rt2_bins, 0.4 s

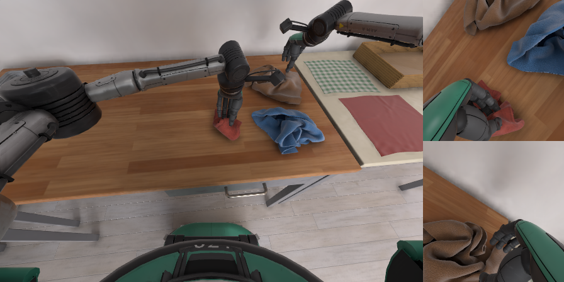R 730 -299 919, 8 -1 -100, 99 -8 9, 50, tips 15 15 125, 21 79 125, 4 79 125, -13 80 122, -28 82 110. L 480 -69 862, -36 6 -93, -92 18 36, 4, tips 15 -38 123, 21 -57 125, 4 -58 125, -12 -53 122, -28 -54 109. Base. Head 0 49. Camera 138 0 1264, 54 0 -84, 0 -100 0

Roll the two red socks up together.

0 128 128 128 128 128 128 122 128 128 128 128 128 128 128 128 128 128 128 128 128 128 128 137 126 125 133 159 154 255 128 128 128 128 128 128 128 128 128 128 129 127 128 128 128 128 128 128 128 128
